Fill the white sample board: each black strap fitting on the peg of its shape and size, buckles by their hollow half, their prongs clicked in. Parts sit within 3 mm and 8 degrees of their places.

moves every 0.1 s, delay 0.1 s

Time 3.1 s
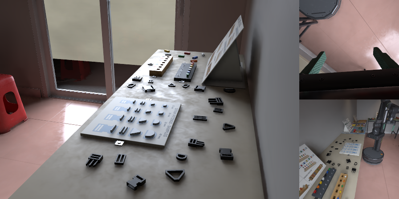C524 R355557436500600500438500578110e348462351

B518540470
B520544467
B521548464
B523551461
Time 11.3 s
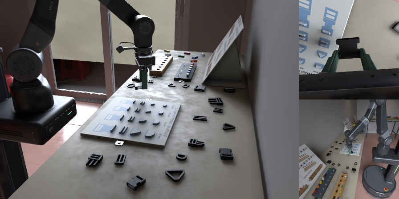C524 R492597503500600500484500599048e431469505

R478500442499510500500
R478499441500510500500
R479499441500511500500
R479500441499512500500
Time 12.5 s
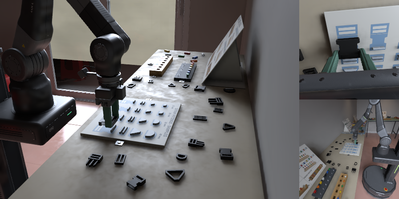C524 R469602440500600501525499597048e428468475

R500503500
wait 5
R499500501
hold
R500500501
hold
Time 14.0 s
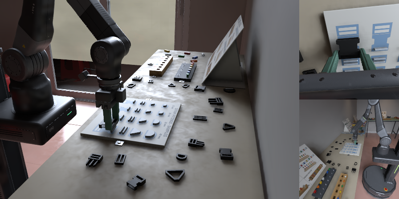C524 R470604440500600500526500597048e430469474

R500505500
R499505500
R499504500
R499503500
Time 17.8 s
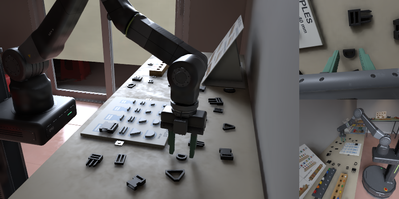C524 R521608407500600500595500468045e461497455

R500502500
hold
hold
R499499501
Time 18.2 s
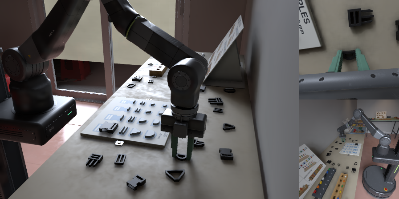C524 R521610407500600500595500468028e462498454

hold
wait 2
R499491501
R499483502499499500500
R499478507499496500500
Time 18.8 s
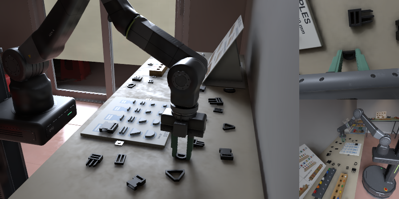C524 R521609407500600500595500468028e461497455

R498478514500492500500
R497479527500485500500
R495483540500478500500
R494489550500471500500
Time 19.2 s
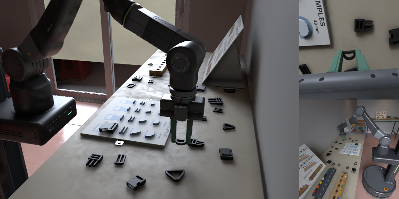C524 R521600413500600500598500481028e457491460

R494494555501467500500
R493497558501466501500
R493499558500466501500
R493499558500465500500
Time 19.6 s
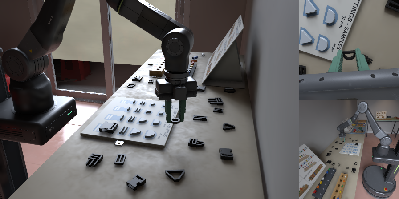C524 R518597434500600500598500522028e452482473

R493499557501464500500
R493501557501464500500
R494503556500465500500
R494506551500468500500
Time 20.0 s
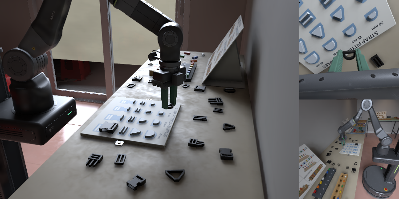C524 R515597462500600500567500574028e448478485

R494509544501472500500
R496511530501480500500
R497511518500488500500
R498509508500495500500
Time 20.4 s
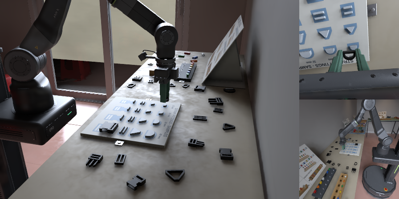C524 R513601481500600499531500595028e448477494

R499506502
R499503500501500500500
hold
R499499499
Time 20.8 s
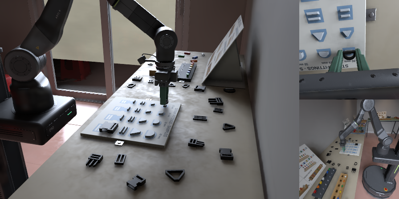C524 R512604484500600500526500597028e450478496

hold
hold
hold
R499500500
R499502500
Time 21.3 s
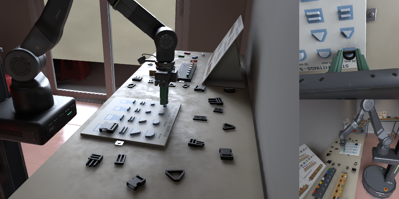C524 R512604483500600500526500597028e450478495

R499504500
R499505500
R499505500
R499504500
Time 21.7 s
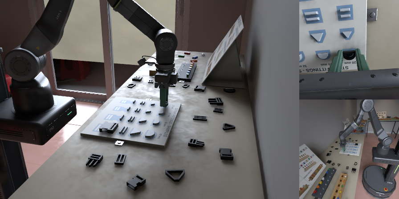C524 R512606483500600500526500597028e451479496

R499503500
R499502500
R499501500500500500512
hold
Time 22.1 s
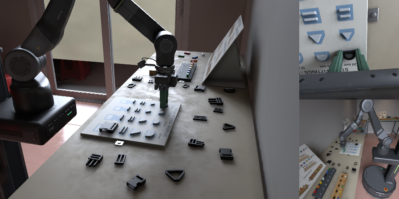C524 R512608483500600500526500597028e452480496

hold
hold
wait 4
R499499499
hold
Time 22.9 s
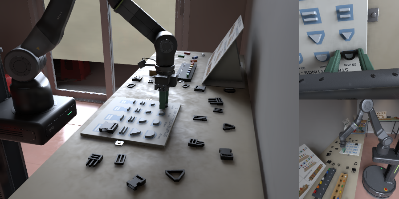C524 R512608483500600500526500597040e452480496

hold
hold
R499492500
R499484501500499499509
R501480504500494499500
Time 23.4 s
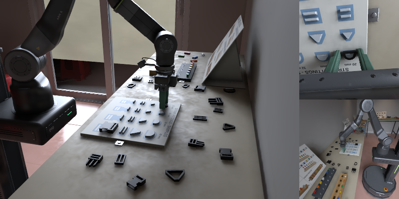C524 R512606483499600500526500597040e451479496

R503482508500487500500
R508484516500476500500
R512487523500465500500
R515492530500455500500
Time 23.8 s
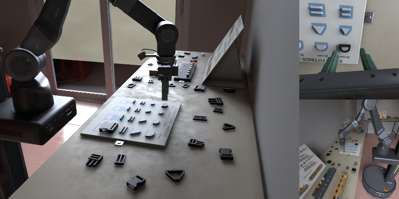C524 R514599487500600500505500600049e447477497

R517496534500450500500
R517498535500448500500
R517499535500447500500
R517500535500448500500
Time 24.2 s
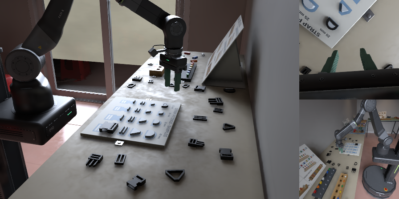C524 R522596502500600500437500577049e450479504

R518500535500448500500
R518499534500448500500
R517499534500449500500
R517501535501449499500
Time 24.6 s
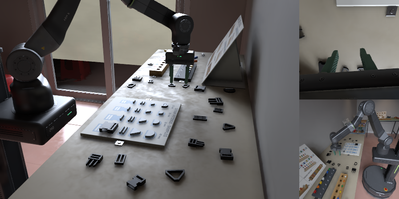C524 R529597516499600499402500518049e455484512

R517504534501450499500
R516507530500455500500
R513511526500461500500
R509513518501472500500
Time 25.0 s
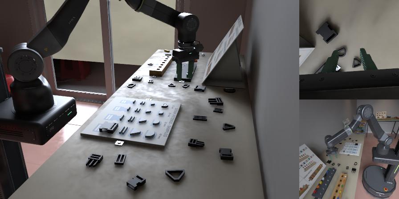C524 R538599533500600499421499438049e460491520

R505512511501484500500
R502509504500493499500
R499506501500498499500
R498503499
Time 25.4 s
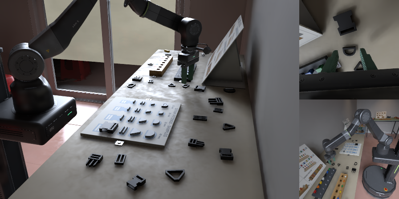C524 R541604538500600499443499418049e463497524

R499501499
hold
hold
R499504500
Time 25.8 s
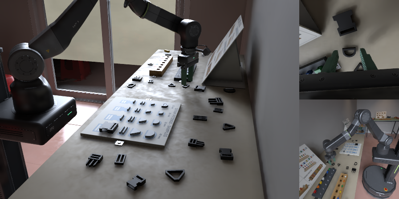C524 R541605538500600500443500418049e463497524

R498509500
R498509500
R499507499500500500473
R500504499
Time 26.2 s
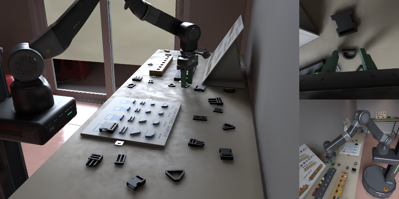C524 R540609539500600499443500418049e464498524

R500502499
hold
hold
hold
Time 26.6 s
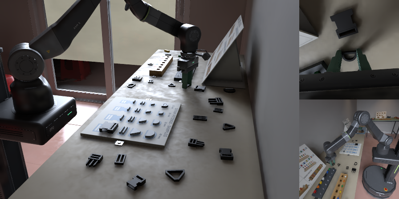C524 R541610538500600499443499418033e465499524

hold
hold
R499491500
R498483499500501500500
R496478495500505500500
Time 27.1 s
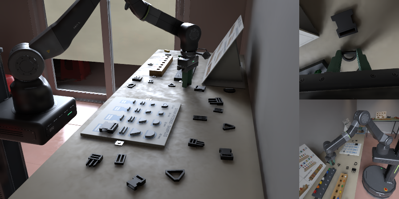C524 R541608538500600499442500418033e465499524

R494477488500512500500
R489479478501523500500
R484483469500533500500
R481488461500542500500
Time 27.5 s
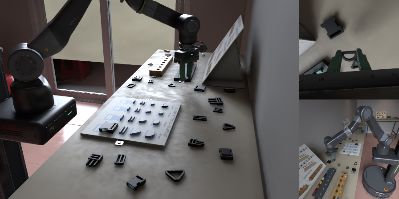C524 R537599531500600500423500436033e460492520

R479493457500548500500
R477497455500550500500
R477499454499551500500
R478499454500551500500
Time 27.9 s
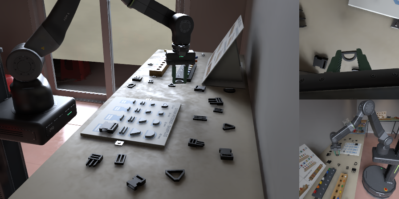C524 R529597515500600500400500494033e454484510

R478499455500552500500
R477499455500552501500
R477499455500552501500
R478500454500553500500
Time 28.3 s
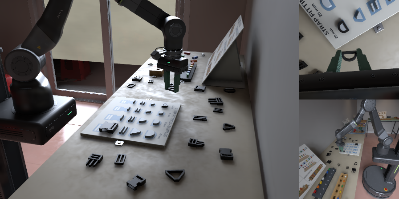C524 R519596492500600500433500574033e449478501

R478502455499552500500
R480506460499548500500
R483509466500541500500
R487511476500529500500
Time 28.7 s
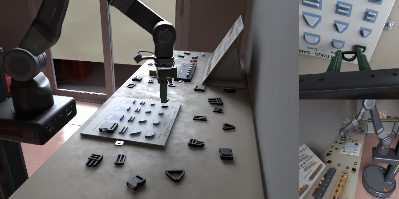C524 R510599474500600500503500600033e446475492

R492511485500518500500
R496509494499508500500
R498506498
R499503500500500500500
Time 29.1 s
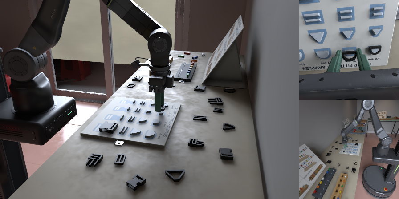C524 R508603468500600500526500597033e447477488

hold
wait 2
R499500501
R499502501
R500504500
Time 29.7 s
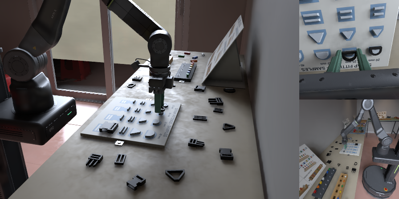C524 R508604468500600500526500597033e448477488

R500505500
R499504500
R499504500
R499504500
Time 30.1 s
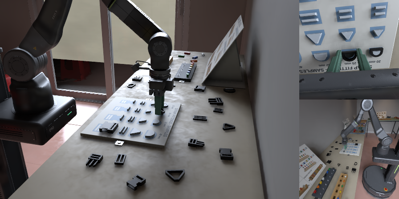C524 R508606468500600500526500597033e449478488

R499503500
R499501500500500500512
R499500500
hold
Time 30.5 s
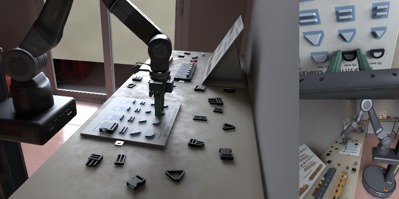C524 R508607468500600500526500597033e450479488

hold
hold
hold
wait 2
R499492500
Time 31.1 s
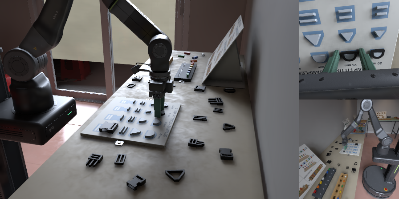C524 R508608468500600500526500597045e450479488

R499484501500499500511
R497481504500495500500
R496481509500489500500
R492484519500479500500
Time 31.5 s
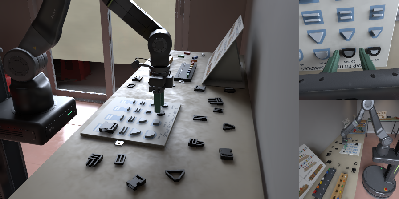C524 R507602469500600500523500597045e447476488

R489487528500469500500
R485492535500460500500
R484496539500455500500
R484498540500453500500
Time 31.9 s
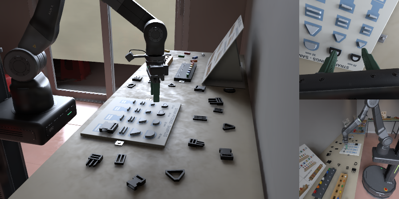C524 R503597480500600500478500598056e439472494

R484499540500452500500
R483499540500451500500
R483499540500451500500
R483500540501452501500
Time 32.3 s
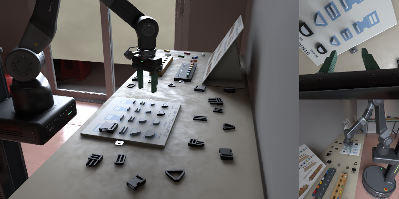C524 R496596498500600499418501557056e433469502

R484500540501452501500
R484499540500451500500
R483499540500451500500
R483501540501451500500
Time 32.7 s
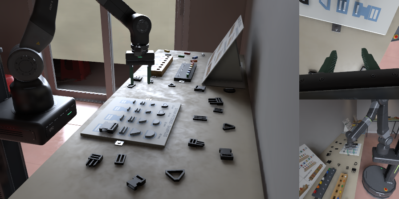C524 R489596516500600499401500486056e428468509

R485504539501452500500
R486508536501456500500
R487511530500462501500
R491513521500474500500
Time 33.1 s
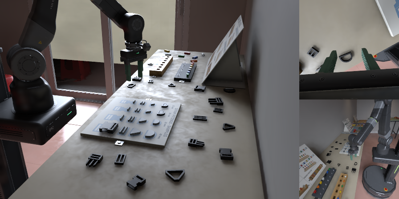C524 R483598531501600499430500429056e425468516

R495513513501485500500
R497510505501493500500
R499507500501498500500
hold
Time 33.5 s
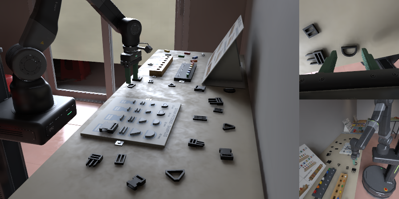C524 R479604540500600500459500409056e427471522

R500501499
hold
hold
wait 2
R499504499
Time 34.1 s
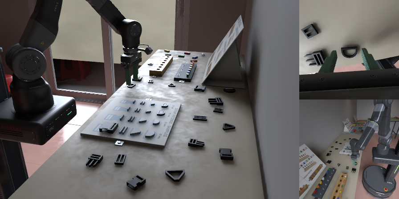C524 R479605540500600500459500409056e428471522

R499509499500501500500
R499510500
R499508500500500500473
R499505499
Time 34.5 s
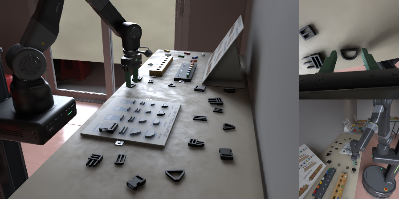C524 R479608540500600500458500409056e430473524

R500502499
R500500499
R499500499
hold
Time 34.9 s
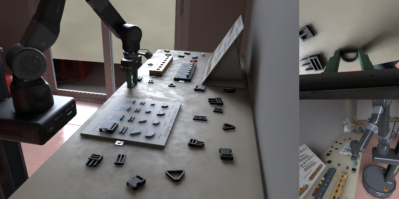C524 R479610540500600500458500409041e431473525

hold
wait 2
R499492499
R500484498500501500500
R501479494500505500500
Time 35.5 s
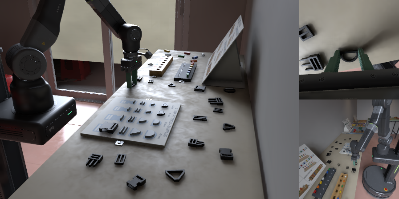C524 R479609540500600500458500409040e430473524

R502478488500511500500
R505480477500522500500
R509483466500533500500
R511489456500541500500
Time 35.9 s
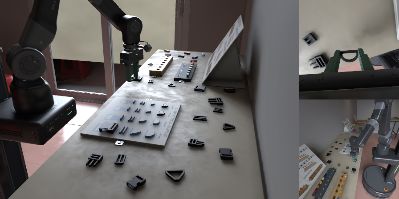C524 R480600534500600500442500419040e425469517

R512494451499546500500
R512497449499549500500
R512499449499549500500
R513500449499549500500
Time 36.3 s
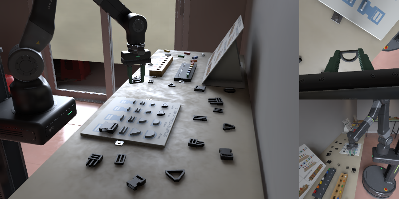C524 R486596514500600500403500474040e427467507

R513500450499549499500
R513499450499549499500
R512499449500549500500
R512500449500549500500
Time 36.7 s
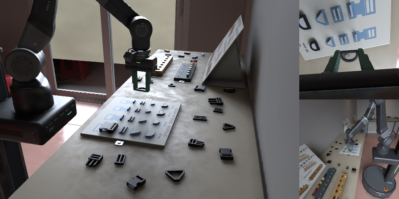C524 R492596492500600500412500547040e431468498

R513500449499548500500
R513501450499547500500
R512503451499546500500
R511506455499542500500
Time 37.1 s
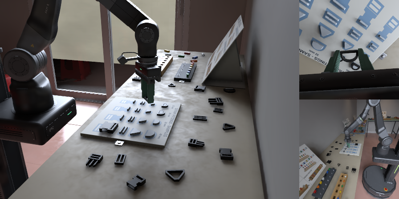C524 R498597470500600500467500594040e437471489

R509509462500536500500
R506511474500525499500
R503511484499514499500
R501508493499507500500
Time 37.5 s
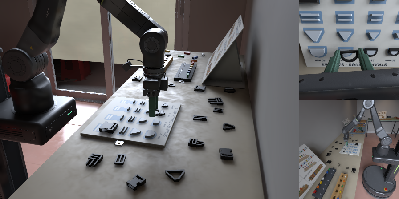C524 R502601453500600501520499598040e444475480

R500505498
R499503500
hold
hold
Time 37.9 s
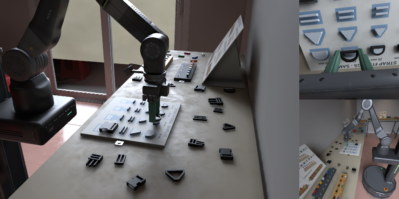C524 R503603451500600500526500596040e446477479

hold
R500500501
R500503501
R499504500
R499504500
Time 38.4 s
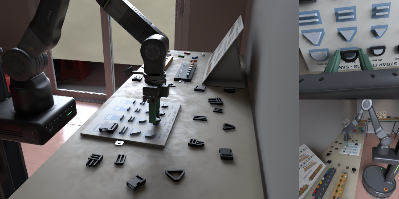C524 R503605451500600500526500597040e447477479

R499504500
R499504501
R499504500
R499503500
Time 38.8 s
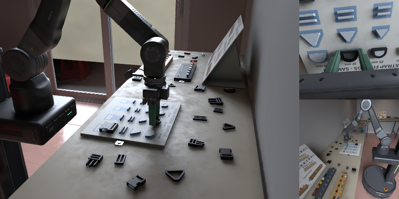C524 R503606451500600500526500597040e448478479

R499502500500500500512
hold
hold
hold
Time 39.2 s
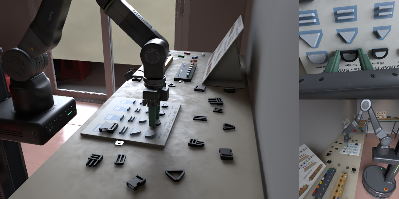C524 R503607451500600500526500597040e449479479

hold
hold
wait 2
R500491500
R500484502500500500492
